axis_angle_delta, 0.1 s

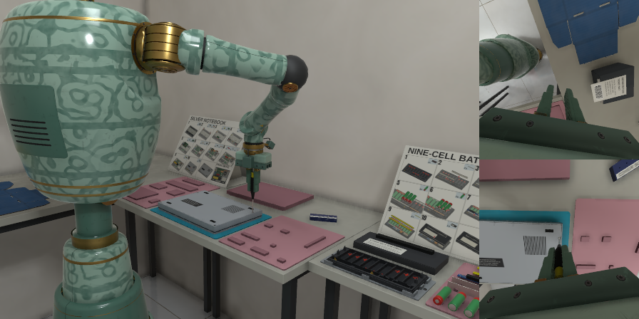R 389 -316 116, 1 0 -100, -8 -100 0, 12. L 264 387 199, 1 0 -100, 76 64 1, 22. Base. Camera -789 -831 506, 88 42 -22, 43 -90 1

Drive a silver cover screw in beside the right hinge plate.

right position: -0.1 0.0 -0.1; rotation: 0.01 -0.01 -1.00 30.8; gripper: 0.0
left position: 0.0 0.0 0.0
base: 0.0 0.0 0.0
